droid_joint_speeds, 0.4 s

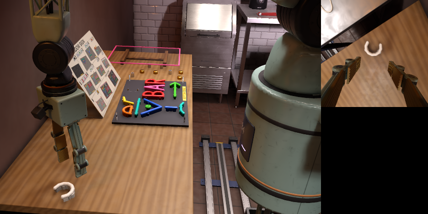R joints -5 53 123 -1 4 -43, 647 50 95, -1 0 -100, 76 -65 0, 85. Torso joints 319. Base. Camera 336 771 694, 6 -87 -48, -100 -8 2

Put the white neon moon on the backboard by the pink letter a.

[-0.13, 0.14, -0.14, -0.25, 0.00, 0.48, 0.51, 0.000, 0.000, 0.000, 0.000]
